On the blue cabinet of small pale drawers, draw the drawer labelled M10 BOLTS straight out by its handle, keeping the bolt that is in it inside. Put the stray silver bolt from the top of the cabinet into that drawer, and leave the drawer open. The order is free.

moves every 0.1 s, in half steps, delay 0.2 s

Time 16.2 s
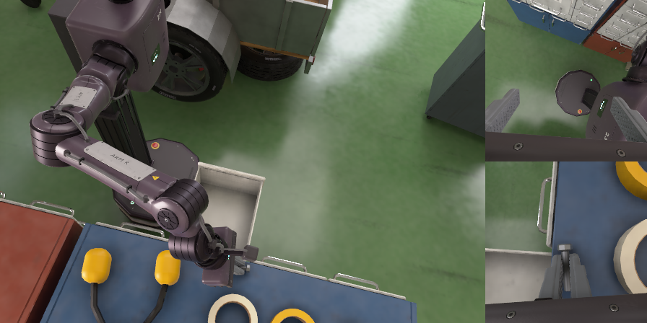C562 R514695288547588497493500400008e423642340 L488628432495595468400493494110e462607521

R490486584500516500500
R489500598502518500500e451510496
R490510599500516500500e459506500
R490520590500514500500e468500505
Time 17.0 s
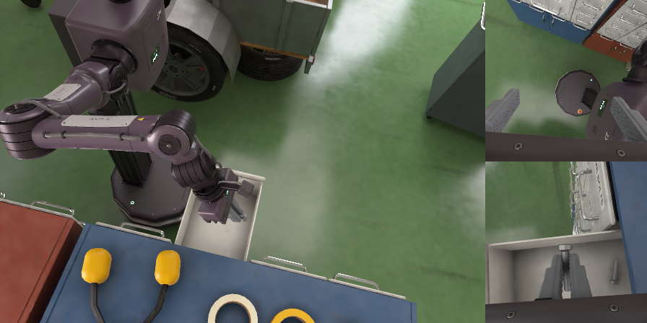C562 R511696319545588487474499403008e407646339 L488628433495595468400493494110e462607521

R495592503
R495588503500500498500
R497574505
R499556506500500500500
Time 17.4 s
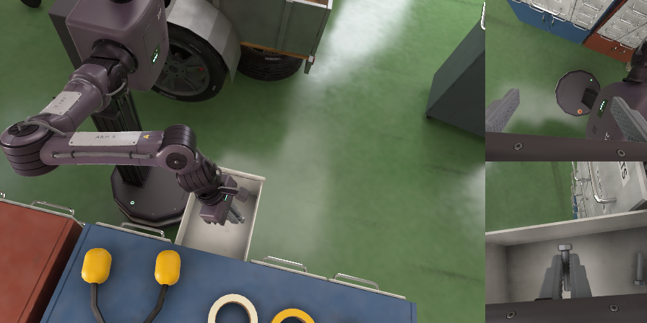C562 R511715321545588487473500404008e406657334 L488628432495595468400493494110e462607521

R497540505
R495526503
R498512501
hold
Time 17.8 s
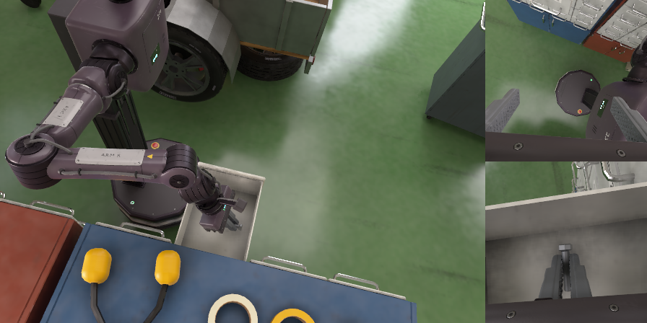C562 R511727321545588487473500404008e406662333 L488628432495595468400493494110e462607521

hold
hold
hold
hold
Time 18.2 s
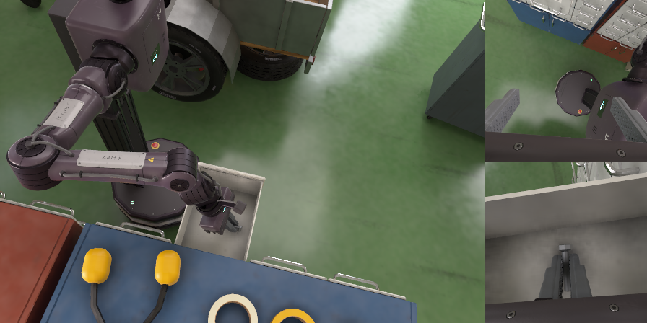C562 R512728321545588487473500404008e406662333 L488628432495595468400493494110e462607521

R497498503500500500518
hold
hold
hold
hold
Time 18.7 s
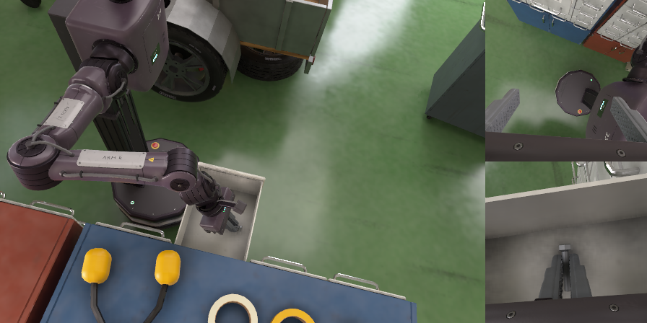C562 R512728321545588487473500404008e406662333 L488628432495595468400493494110e462607521

hold
hold
hold
R495484503
R495460503
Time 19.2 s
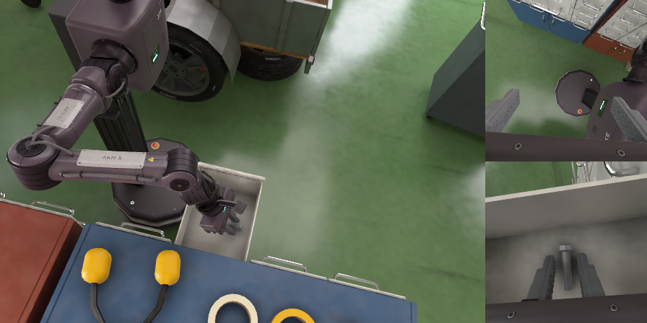C562 R512728321545588487473500404026e406662333 L488628432495595468400493494110e462607521

R497434503
R497412503
R493400504
R488396505
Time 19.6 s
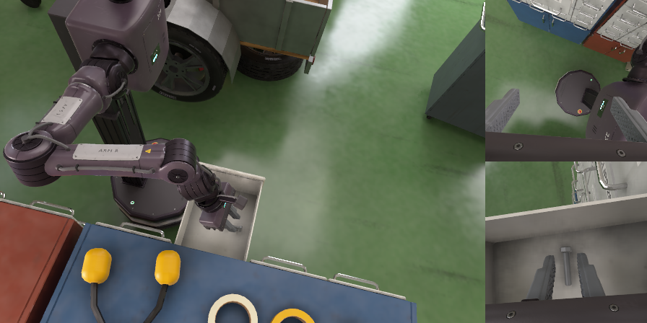C562 R511715321545588487473500404026e406656334 L488628432495595468400493494110e462607521

R479400509e489442528
R466404512e476438538
R460414511e471438542
R465430510e476448539
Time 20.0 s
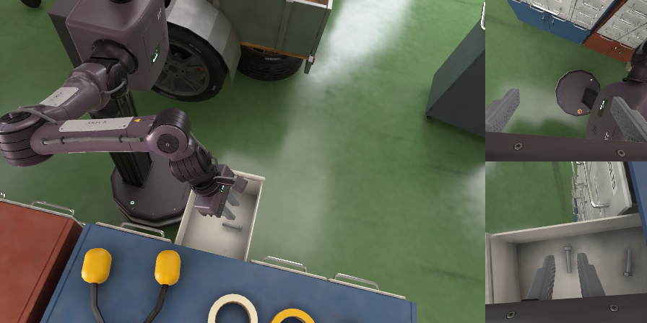C562 R507694323545588487473500404026e403644340 L488628432495595468400493494110e462607521

R477454509e487464530
R490480506
hold
hold
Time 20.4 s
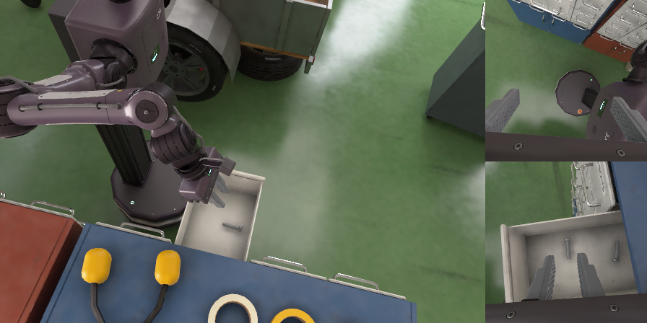C562 R502683324545588487473500404026e398636347 L487628433495595468400493494110e462607521

hold
hold
hold
R497496505
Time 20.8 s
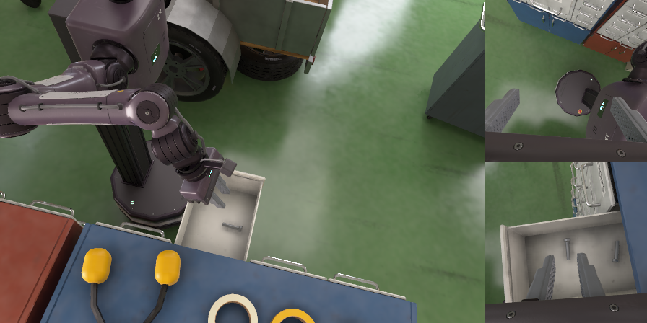C562 R502683324545588488473500404026e398636347 L488628432495595468400493494110e462607521

hold
hold
hold
R497498503
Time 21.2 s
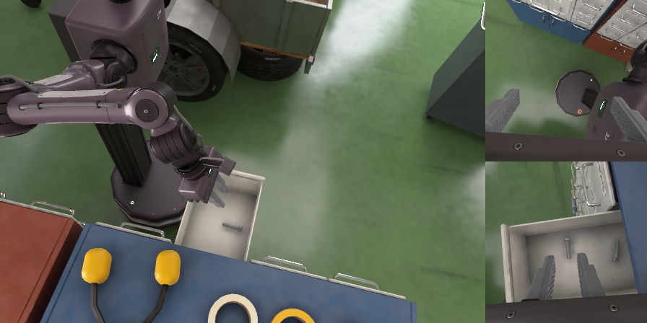C562 R502683324545588487473500404026e398636347 L488628432495595468400493494110e462607521

hold
hold
hold
hold
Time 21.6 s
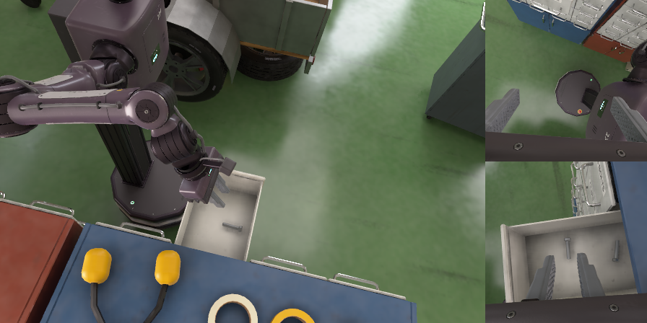C562 R502683324545588487473500404026e398636347 L488628432495595468400493494110e462607521

hold
hold
hold
hold
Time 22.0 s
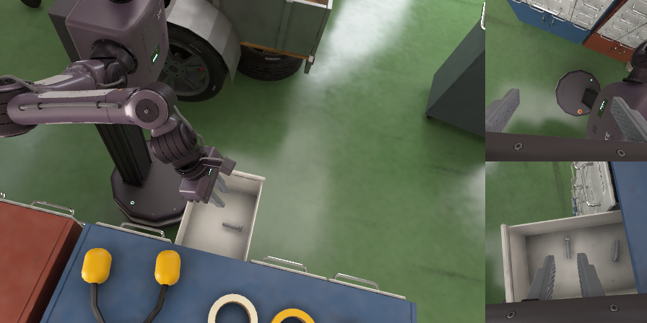C562 R502683324545588487473500404026e398636347 L488628432495595468400493494110e462607521

hold
hold
hold
hold
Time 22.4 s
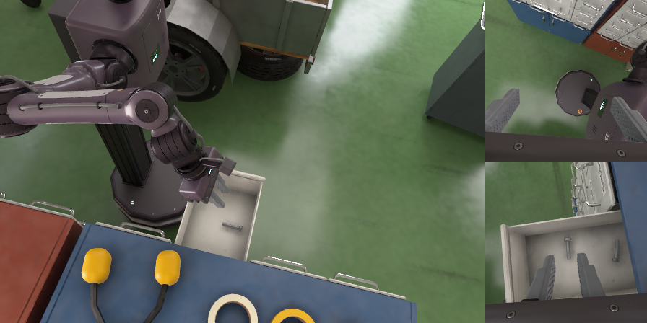C562 R502683324545588487473500404026e398636347 L488628432495595468400493494110e462607521

done
